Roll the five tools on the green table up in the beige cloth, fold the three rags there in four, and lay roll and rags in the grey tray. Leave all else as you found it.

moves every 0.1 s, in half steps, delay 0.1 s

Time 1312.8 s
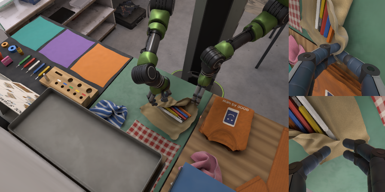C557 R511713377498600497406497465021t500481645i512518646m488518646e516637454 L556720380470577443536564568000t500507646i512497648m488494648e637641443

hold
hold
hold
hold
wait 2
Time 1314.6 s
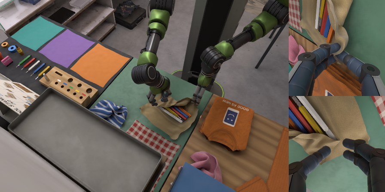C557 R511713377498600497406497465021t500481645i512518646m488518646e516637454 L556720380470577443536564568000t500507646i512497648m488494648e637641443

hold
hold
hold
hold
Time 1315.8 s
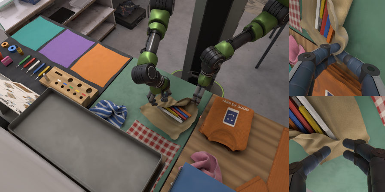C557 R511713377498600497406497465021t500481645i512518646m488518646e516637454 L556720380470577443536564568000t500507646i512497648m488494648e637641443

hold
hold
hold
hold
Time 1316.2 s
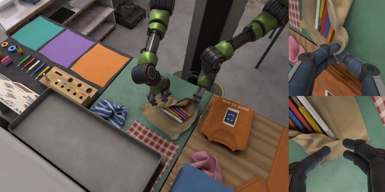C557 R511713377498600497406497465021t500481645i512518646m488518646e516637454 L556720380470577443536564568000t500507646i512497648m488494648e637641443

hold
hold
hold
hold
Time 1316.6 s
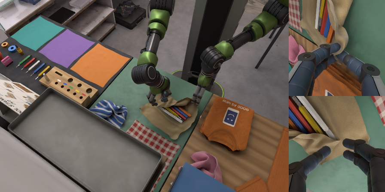C557 R511713377498600497406497465021t500481645i512518646m488518646e516637454 L556720380470577443536564568000t500507646i512497648m488494648e637641443

hold
hold
hold
hold
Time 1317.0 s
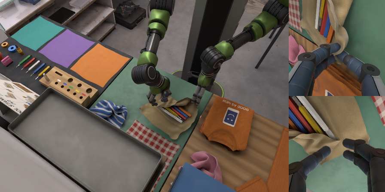C557 R511713377498600497406497465021t500481645i512518646m488518646e516637454 L556720380470577443536564568000t500507646i512497648m488494648e637641443

hold
hold
R504508495500490500500t500504500i500497500m500497500
R506518489502478501500t500505500i500496500m500496500
R506524485502470501500
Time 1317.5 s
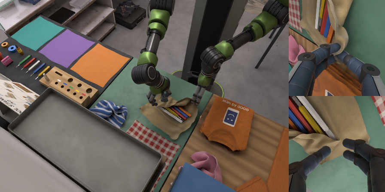C557 R511714377498600497407497464020t500481645i512518646m488518646e516637454 L556720380470577443536564568000t500507646i512497648m488494648e637641443

R504526485502470501500t500505500i500496500m500496500
R503524490502470501500t500504500i500496500m500496500
R502524494500470503500i500496500m500496500
R501522498500474503500i500499500m500499500
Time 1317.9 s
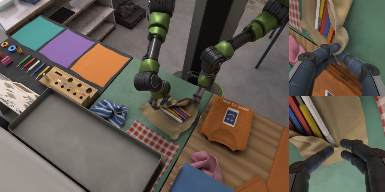C557 R512719374498600498416497446008t500488645i512513646m488512646e515633445 L556720380470577443536564568000t500507646i512497648m488494648e637641443

R502522501499482502500t500506498i500496499m500496499 L500498503
R502522504500486500500t500502499i500499500m500499500
R502522504500488500500t500507497i500495498m500495498
R500516503500488500500t500497501i500500501m500500501
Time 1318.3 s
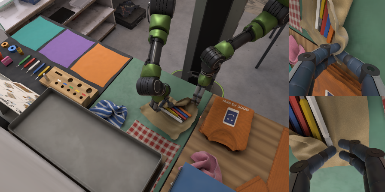C557 R512723374497600498423497437001t500492644i512510646m488510646e515631441 L556720380470577443536564568000t500507646i512497648m488494648e637641443

R502512504500490500500
R502506507
R506502509t500498501
R509500514
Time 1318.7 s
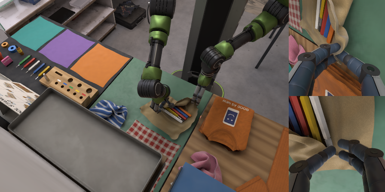C557 R512725375498600498426497433004t500489645i512510647m488510647e515630440 L556720380470577443536564568000t500507646i512497648m488494648e637641443

R514500518
R516500522
R517498520
R517498520
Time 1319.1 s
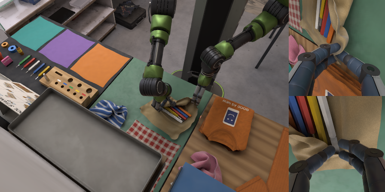C557 R515725378498600498426497433004t500489645i512510647m488510647e517633445 L556720380470577443536564568000t500507646i512497648m488494648e637641443

R517498520
R516500522
R516500522
R514498521
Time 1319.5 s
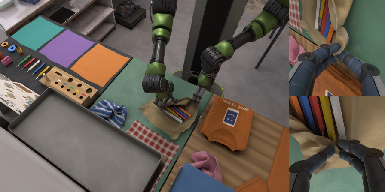C557 R517725381497600498426497433004t500489645i512510647m488510647e518634448 L556720380470577443536564568000t500507646i512497648m488494648e637641443

R516498522
R514498521
R513500520
R509498514
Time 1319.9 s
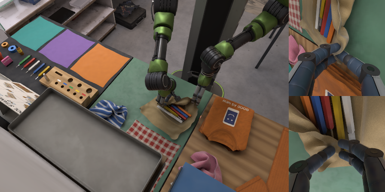C557 R520725384498600498426497433004t500489645i512510647m488510647e519637454 L556720380470577443536564568000t500507646i512497648m488494648e637641443

R508496509500498500500
R508492503500496500500
R507486498500494500500
R507476490500494500500
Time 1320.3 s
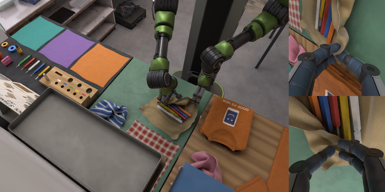C557 R521725386498600498427497432004t500489645i512510647m488510647e520637455 L556720380470577443536564568000t500507646i512497648m488494648e637641443

R508470486500492500500
R509470482500492500500
R510476477500492500500
R513484472500494500500
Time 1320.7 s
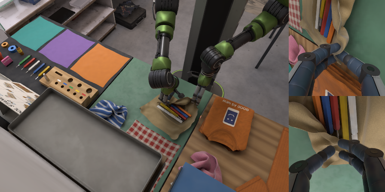C557 R523720383498600498430497428004t500489645i512510647m488510647e520636453 L556720380470577443536564568000t500507646i512497648m488494648e637641443

R517492468499496502500
R521498463499496502500
R524502455497496500500
R527506448497496500500
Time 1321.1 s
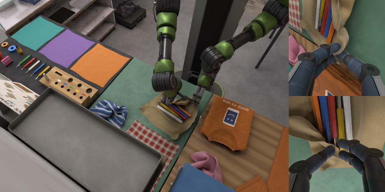C557 R525719377497600497432496426004t500489645i512510647m488510647e521633446 L556720380470577443536564568000t500507646i512497648m488494648e637641443

R528508446497496500500
R519504462
hold
R502498497
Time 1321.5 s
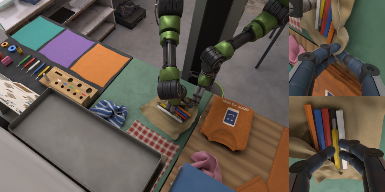C557 R530720368497600496434495425004t500489645i512510647m488510647e522628436 L556720380470577443536564568000t500507646i512497648m488494648e637641443

hold
hold
hold
hold
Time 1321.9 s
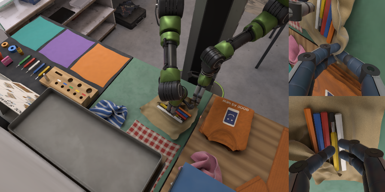C557 R530720368497600496434495425004t500489645i512510647m488510647e522628436 L556720381470577443536564568000t500507646i512497648m488494648e637641443

hold
hold
hold
R500500503
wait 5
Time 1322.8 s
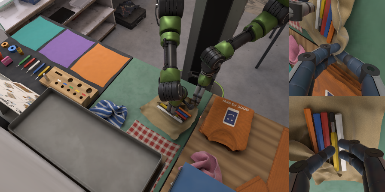C557 R530720368497600496434495425004t500489645i512510647m488510647e522628436 L556720380470577443536564568000t500507646i512497648m488494648e637641443

hold
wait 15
R500496503
Re501514506 L500496503e502510501
Re502530511 Le505522504
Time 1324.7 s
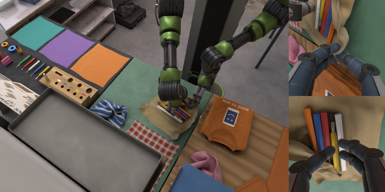C557 R530720368497600496434495425004t500489645i512510647m488510647e522629436 L556720380470577443536564568000t500507646i512497648m488494648e637641443

Re501544516 L500498503e506532505
Re501548516 Le506536505
R500500503e500544513 L500500500e505536504
Re501534508 Le503530502
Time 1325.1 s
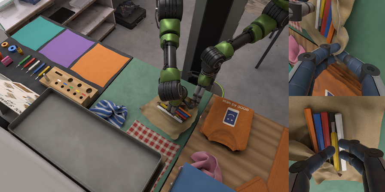C557 R530720368497600496434495425004t500489645i512510647m488510647e522636439 L556720381470577443536564568000t500507646i512497648m488494648e639646444

hold
hold
hold
hold
hold
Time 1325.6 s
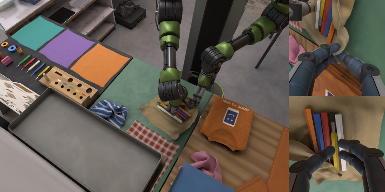C557 R530720368497600496434495425004t500489645i512510647m488510647e522639440 L556720380470577443536564568000t500507646i512497648m488494648e639648444

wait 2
R492506491t500492500i500508500m500509500
R483514482500498500500t500491500i500509500
R478520476499496502500
R480520480
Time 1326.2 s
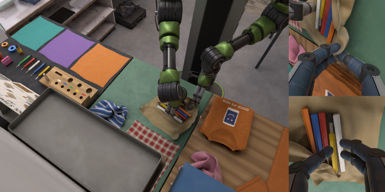C557 R529721367497600496434495425015t500483645i512515647m488515647e522638438 L556720380470577443536564568000t500507646i512497648m488494648e639648444

R484518485499496502500
R489514492500496500500
R495512496
R498512499
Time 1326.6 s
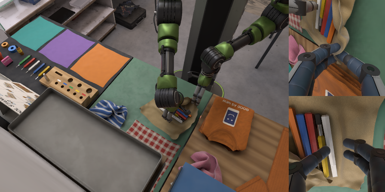C557 R526725364496600496436495423022t500480645i512519647m488519647e521634431 L556720380470577443536564568000t500507646i512497648m488494648e639648444

R499510502
R500508503
R499504502
R500504500
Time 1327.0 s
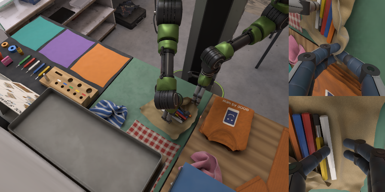C557 R525727363497600496437495423022t500480645i512519647m488519647e521632429 L556720380470577443536564568000t500507646i512497648m488494648e639648444

R497502498
R495502496
R494502495
R494502495
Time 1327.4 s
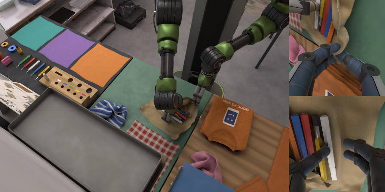C557 R525727362497600496437495423022t500480645i512519647m488519647e520630427 L556720380470577443536564568000t500507646i512497648m488494648e639648444

R492502494
R490502493
R490502490t500500501
R490500490e495478474
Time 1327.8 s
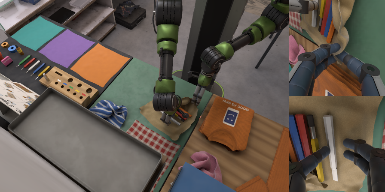C557 R524728361497600496437495423022t500480645i512519647m488519647e519627424 L556720380470577443536564568000t500507646i512497648m488494648e639648444

R493498492
hold
hold
hold
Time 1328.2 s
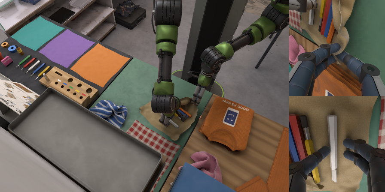C557 R522728359497600496437495423022t500480646i512519647m488519647e519626422 L556720380470577443536564568000t500507646i512497648m488494648e639649444

hold
R499498502
hold
hold
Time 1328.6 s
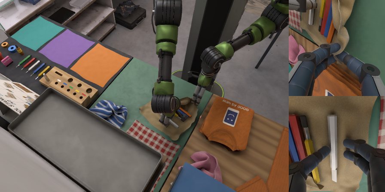C557 R522728359497600496437495423022t500480646i512519647m488519647e519625421 L556720380470577443536564568000t500507646i512497648m488494648e639649444

hold
hold
hold
hold
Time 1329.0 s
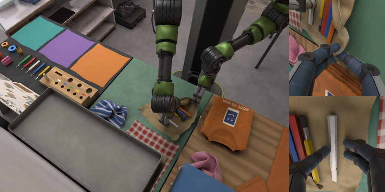C557 R522728359497600496437495423022t500480646i512519647m488519647e519625421 L556720380470577443536564568000t500507646i512497648m488494648e639649444

hold
hold
hold
hold
hold
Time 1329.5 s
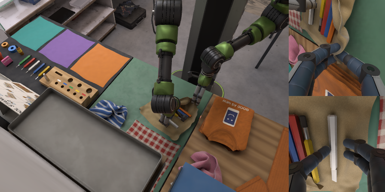C557 R522728359497600496437495423022t500480646i512519647m488519647e519625421 L556720380470577443536564568000t500507646i512497648m488494648e639649444

hold
hold
hold
hold
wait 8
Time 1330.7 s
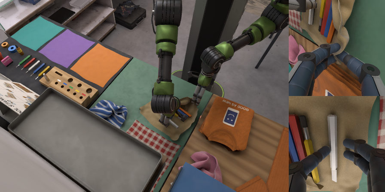C557 R522728359497600496437495423022t500480646i512519647m488519647e519625421 L556720380470577443536564568000t500507646i512497648m488494648e639649444

hold
hold
hold
hold
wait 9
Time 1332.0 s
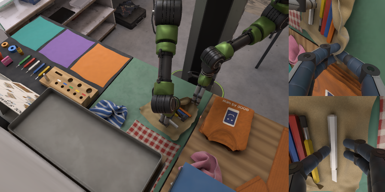C557 R522728359497600496437495423022t500480646i512519647m488519647e519625421 L556720380470577443536564568000t500507646i512497648m488494648e639649444

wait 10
R501498506501504498500
R502500507501508498500
R501502508504510498500
R501504508504510498500
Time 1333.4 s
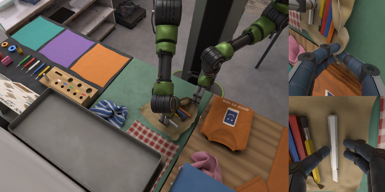C557 R522728360497600497435496424022t500480646i512519647m488519647e519625421 L556720380470577443536564568000t500507646i512497648m488494648e639649444

R501504506501508498500
R502506504497504500500
hold
hold
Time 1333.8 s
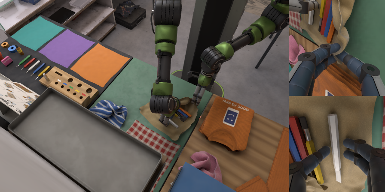C557 R523729360498600498432497427022t500480646i512519647m488519647e518625421 L556720380470577443536564568000t500507646i512497648m488494648e639649444

Rt500500499
hold
hold
R500498503
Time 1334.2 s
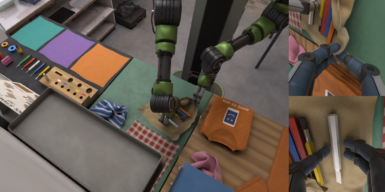C557 R523729360497600497432496427022t500480645i512519647m488519647e518625421 L556720380470577443536564568000t500507646i512497648m488494648e639649444

hold
Rt500502501i500497500m500497500
Rt500504501i500494500m500494500
Rt500505500
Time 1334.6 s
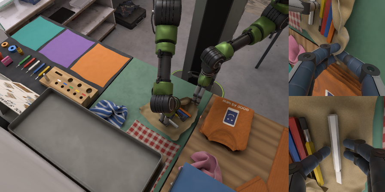C557 R523729360497600497432496427018t500481646i512517647m488517647e518626422 L556720380470577443536564568000t500507646i512497648m488494648e639649444

Rt500506500i500494500m500494500
Rt500506500i500494500m500494500
Rt500501500i500494500m500494500
Rt500506498i500495498m500495498
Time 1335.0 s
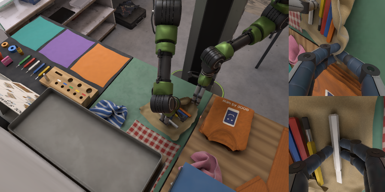C557 R523729360497600497432496427010t500485647i512512648m488512648e518626422 L556720380470577443536564568000t500507646i512497648m488494648e639649444

Rt500512495i500491496m500490496
Rt500517493i500488495m500488495
Ri500488495m500488495
hold
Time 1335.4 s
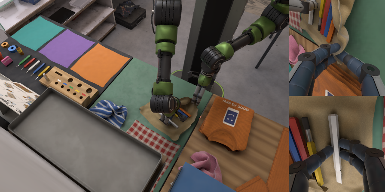C557 R523729360497600497432496427008t500486646i512511647m488511647e518626422 L556720380470577443536564568000t500507646i512497648m488494648e639649444

hold
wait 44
R500486503500498500500
R500476503500496500500
R501468506500494500500
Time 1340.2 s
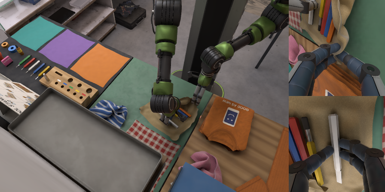C557 R523728360497600497432496427008t500486646i512511647m488511647e519627424 L556720380470577443536564568000t500507646i512497648m488494648e639649444

R502470507500494500500
R511474516500490500500
R519480527500486500500
R530486540500482500500
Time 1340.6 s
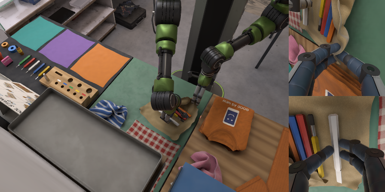C557 R524723362497600497435496424008t500486646i512511647m488511647e520633430 L556720380470577443536564568000t500507646i512497648m488494648e639649444

R535490547500480500500
R533496545503480500500
R530500540503482500500
R523506533503484500500
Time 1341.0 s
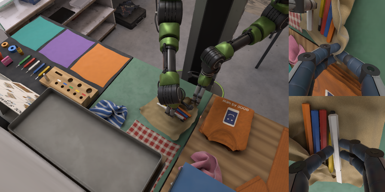C557 R529722369498600497445496417008t500486646i512511647m488511647e523638438 L556720380470577443536564568000t500507646i512497648m488494648e639649444

R518510526501488498500
R512510517501492498500
R507510510
R502510504
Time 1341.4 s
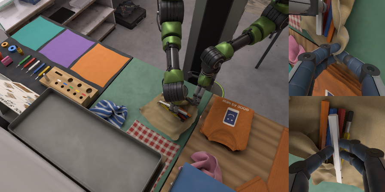C557 R532724373499600498451498413008t500486646i512511647m488511647e524640440 L556720380470577443536564568000t500507646i512497648m488494648e639649444

R500510503
hold
hold
hold
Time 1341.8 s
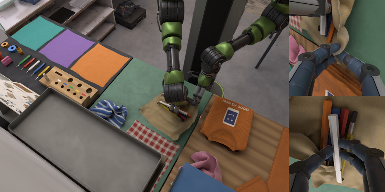C557 R533726373499600498451498413008t500486646i512511647m488511647e524639440 L556720380470577443536564568000t500507646i512497648m488494648e639649444

hold
R500500500
R500500497
R501498496
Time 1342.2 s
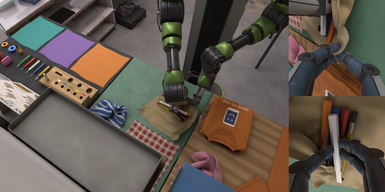C557 R533726373499600498451498413008t500486646i512511647m488511647e524639439 L556720380470577443536564568000t500507646i512497648m488494648e639649444

R500498497
R500500500
R500502500
hold
